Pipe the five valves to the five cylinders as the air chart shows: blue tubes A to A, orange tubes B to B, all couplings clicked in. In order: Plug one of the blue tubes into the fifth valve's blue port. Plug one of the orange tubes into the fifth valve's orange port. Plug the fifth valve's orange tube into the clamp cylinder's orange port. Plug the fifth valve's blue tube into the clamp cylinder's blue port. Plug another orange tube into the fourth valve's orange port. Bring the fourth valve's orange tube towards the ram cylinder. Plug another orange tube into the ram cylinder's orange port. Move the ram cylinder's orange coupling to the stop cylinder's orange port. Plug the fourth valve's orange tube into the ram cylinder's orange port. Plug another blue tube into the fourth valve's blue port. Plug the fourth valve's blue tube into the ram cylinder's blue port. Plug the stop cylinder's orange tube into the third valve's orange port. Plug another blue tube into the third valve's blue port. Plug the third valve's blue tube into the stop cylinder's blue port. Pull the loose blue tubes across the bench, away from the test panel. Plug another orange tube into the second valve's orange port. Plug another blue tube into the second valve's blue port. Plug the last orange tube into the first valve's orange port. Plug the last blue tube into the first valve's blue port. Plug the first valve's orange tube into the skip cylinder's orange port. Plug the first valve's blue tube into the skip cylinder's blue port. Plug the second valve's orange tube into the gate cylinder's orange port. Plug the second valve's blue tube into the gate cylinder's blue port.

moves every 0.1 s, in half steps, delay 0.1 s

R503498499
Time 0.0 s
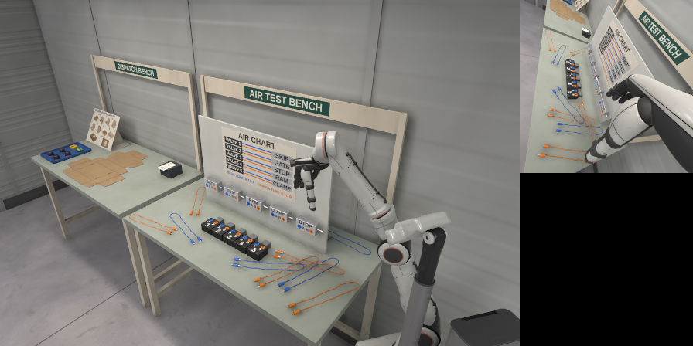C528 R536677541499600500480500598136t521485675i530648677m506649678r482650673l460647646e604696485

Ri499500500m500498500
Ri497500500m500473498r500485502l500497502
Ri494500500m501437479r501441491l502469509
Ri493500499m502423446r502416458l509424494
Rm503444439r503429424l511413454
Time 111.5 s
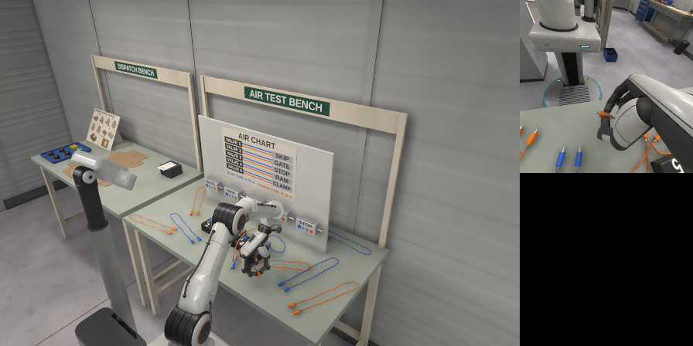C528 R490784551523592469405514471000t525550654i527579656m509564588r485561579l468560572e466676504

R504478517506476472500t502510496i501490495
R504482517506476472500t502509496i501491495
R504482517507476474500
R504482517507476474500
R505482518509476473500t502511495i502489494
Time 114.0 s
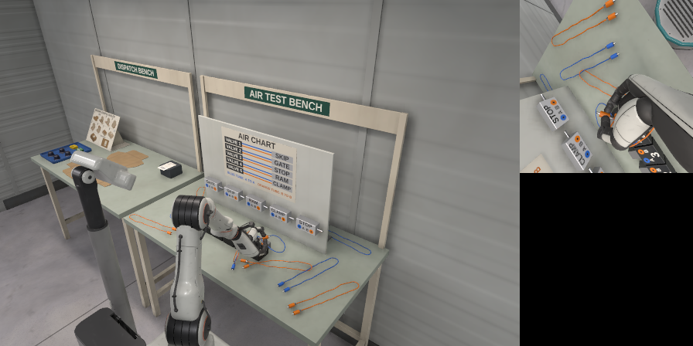C528 R499761589553523582518591463000t525551654i526579656m509564588r485561579l468560572e440650476

R511484524513466509500
R512484526511466510500
R512486526508466509500
R512484526505466511500
R512488523500466512500
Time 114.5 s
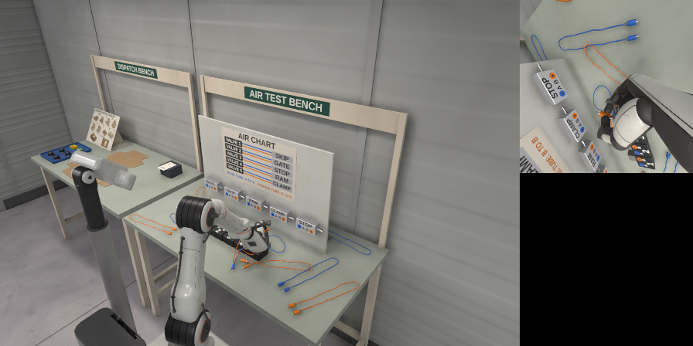C528 R499757598523517596519596478000t525551654i526579656m509564588r485561579l468560572e445649471

R513486525497466509500
R515492524491466508500
R516492525490466506500
R516496525486466504500
R516500525484468501500
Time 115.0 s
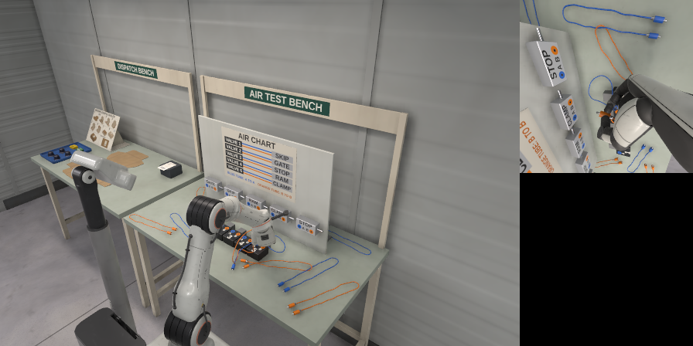C528 R501756605491524597518596478000t525551654i526579656m509564588r485561579l468560572e452652474

R517504522482472497500
R515510524481474496500
R516516525478476495500t503517492i503484491
R517528522480480494500t502513494i502488493m500501499r500501499l500500499
R516534521485486495500t503515493i503486492m500501500
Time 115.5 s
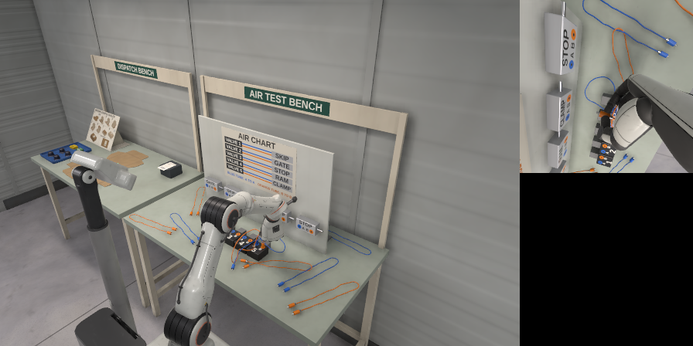C528 R503759611470540586526591467000t525551654i526579656m509564588r485561579l468560572e461659485

R514534517491492497500t503517492i503484491l501500500
R510528512494496499500t503513494i503487493l501500500
R506520506497498499500t502509496i502491495
R503510501
hold
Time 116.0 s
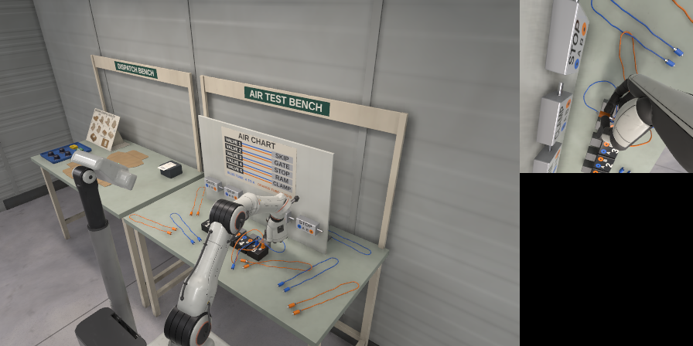C528 R506769615463549579531586461000t526551654i527579657m509565588r485562579l468560571e466667494

Rm500499500
hold
hold
R510498508
R520498520498498501500
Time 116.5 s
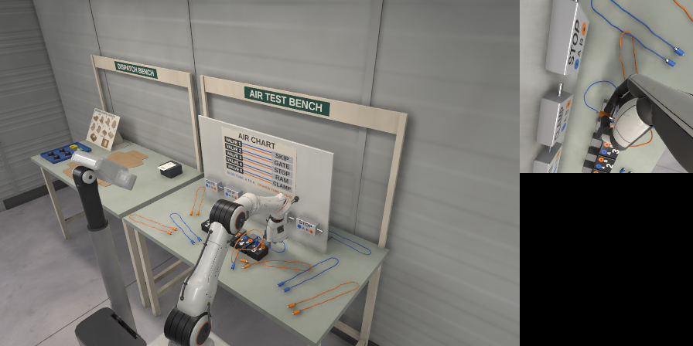C528 R506769615464549579531586461000t526551654i526579657m509564588r485562579l468560571e466668494

R532498534
R539498542499498503500t502511495i502489494l501500501
R537498538t502513494i502487493r500499501
R528498529t502515493i502485492
R517496520t502517492i503483491
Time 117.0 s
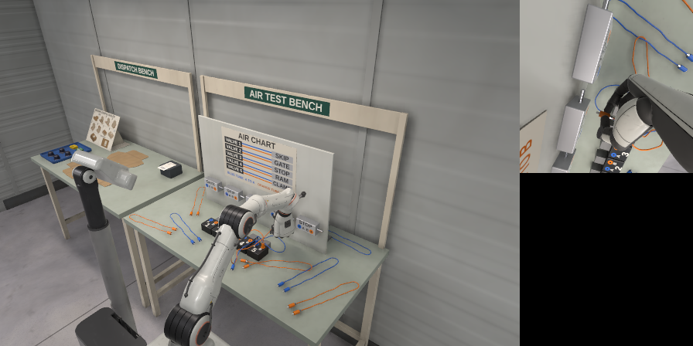C528 R515769625462550578531586460000t526551654i526579657m509564588r485561579l469560572e472678502

R513496513502500499500i503484491r500500499
R508496509
R506498506t502513494i503487493r500501499l500500499
R506498506t502509496i502491495
R508498505
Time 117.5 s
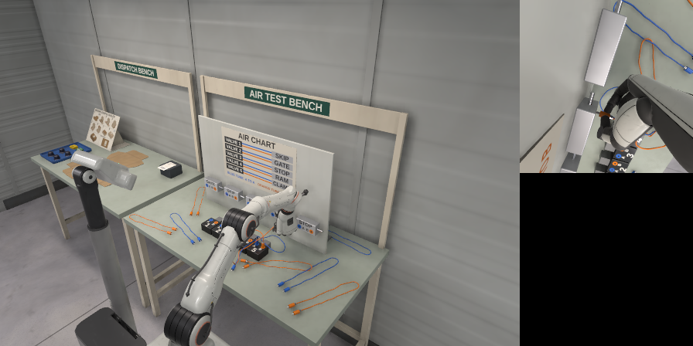C528 R518769629462550578531586460000t525551654i526579657m509564588r486561579l468560572e474684505

R509496506t502511496i501489494l501500500
R506498506t503513494i502487493
R505498504t504515493i503485492l501500501
Rt504517492i503484490
Rt504519491i504482489
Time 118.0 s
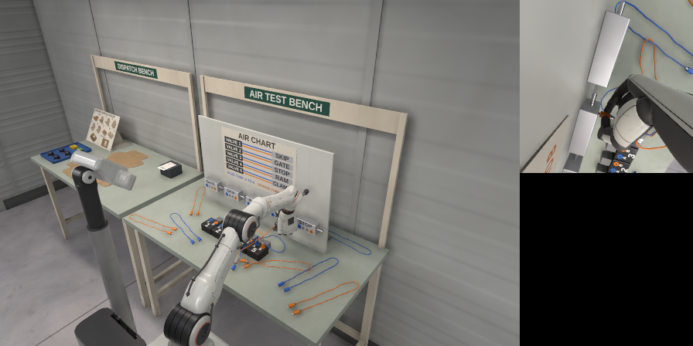C528 R519769630462550578531586460000t524551654i526579657m509564588r486562579l468560572e475685505

R504498502t504521490i504480488
hold
hold
Rt505521489
hold
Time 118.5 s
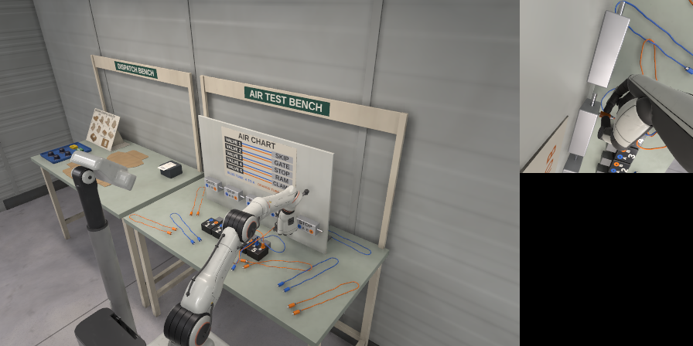C528 R519769630462550578531586460000t524551654i527579656m509564588r486562579l468560572e475685506

R506496506
R508496509
R509494511
R510494512t504521489
R509496513
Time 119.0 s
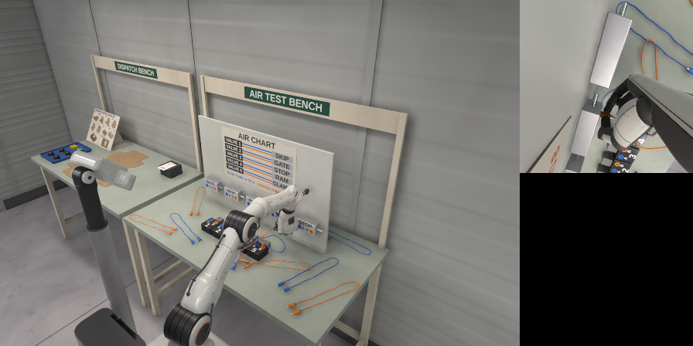C528 R520769631462550578531586460000t524551654i527579656m509564588r486562579l468560572e475686506

R509496513
R509496513
R507494515
hold
hold
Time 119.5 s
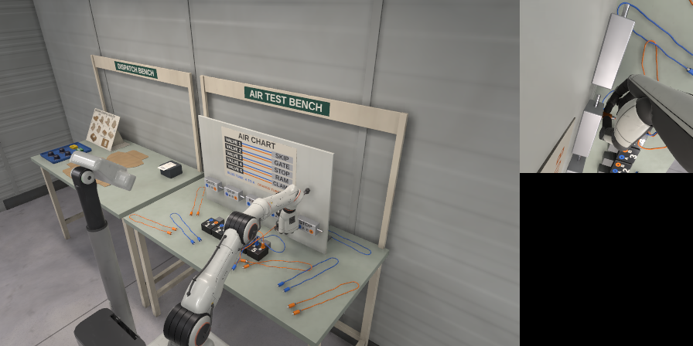C528 R520769631462550578531586460000t521552654i527579656m509564588r486562579l468560572e476688507

hold
R504496509t503510496i501489495
R503496505t501500500i500499500
R502496503t500499500i500501500
R498498501t501498500i501502500
Rt500498500i500502500
R498498497t500497500i500503500
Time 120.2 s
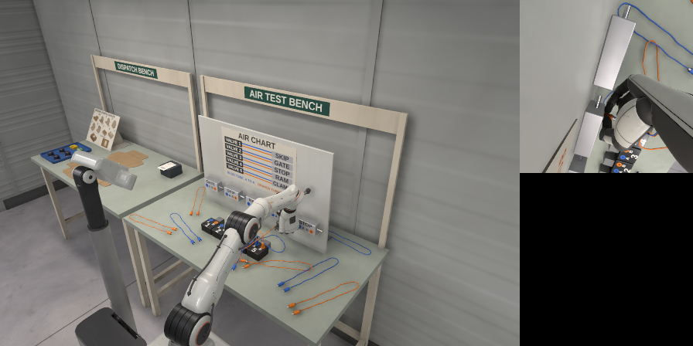C528 R521769632462550578531586460001t520550654i527581656m509564588r486562579l468560572e476688507

R501494494t501490502i498511500m500498506r500498505l501498504
R508490490t503491501i498511500m500497510
R515484483t503495501i498507500m499499512r500497509l501497508
R521482477m499500509r500499504l500499505
R520476468t502501500m500501507r500497506l500499503
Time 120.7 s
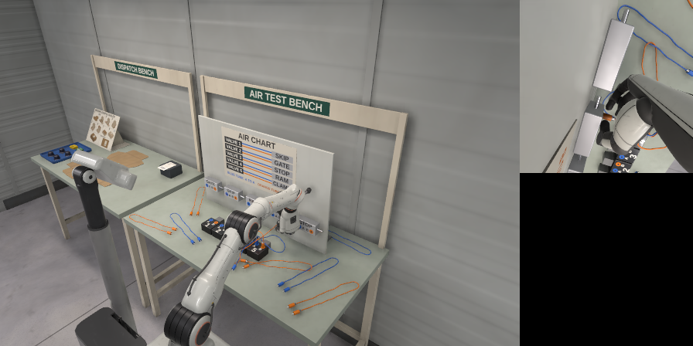C528 R522767630462550578531586460015t523541655i525592657m509561598r486559585l469557577e476687506

R516470461i500499500m500500503r500498505l501500502
R503466460m500500503l501500502
R491472460r500500503l501500502
R488480467l500500503
R490486478
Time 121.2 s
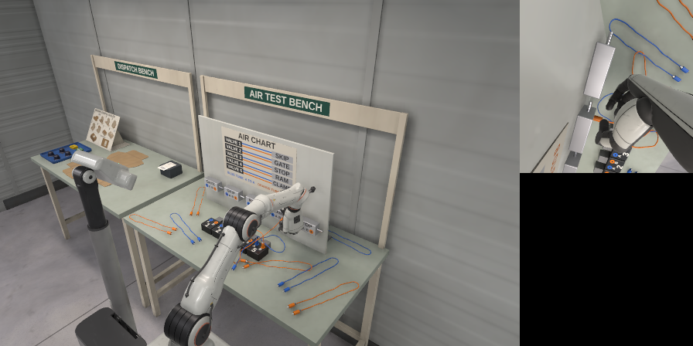C528 R524760621462549578531587461014t525542655i525592657m509561605r486557593l469556582e475678499

R495492489
R497496495l501499501
hold
hold
R496484491
